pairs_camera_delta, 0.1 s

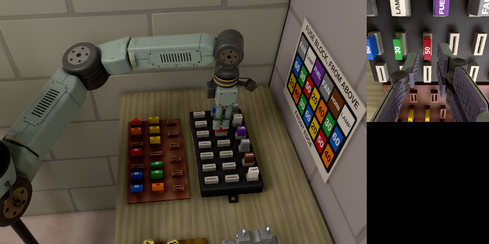R 107 -7 995, -1 69 73, 10 72 -68, 24. Base. Camera 823, 1 -69 -73

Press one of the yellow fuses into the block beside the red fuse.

position x=-40 y=-6 z=-12 rotation rx=+0.0 ry=+0.0 rz=+0.0
